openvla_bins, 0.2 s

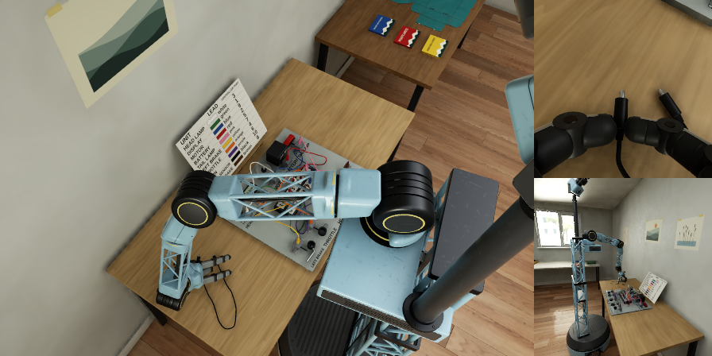R -265 325 1703, 15 -20 97, 99 3 -15, 5, tips 0 -18 158, 30 118 163, 0 11 160, -30 119 162. Base. Camera 1657, 0 -53 -85

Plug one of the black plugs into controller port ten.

128 117 110 128 128 128 0 128 129 128 128 124 131 128 126 127 128 124 131 128 128 128
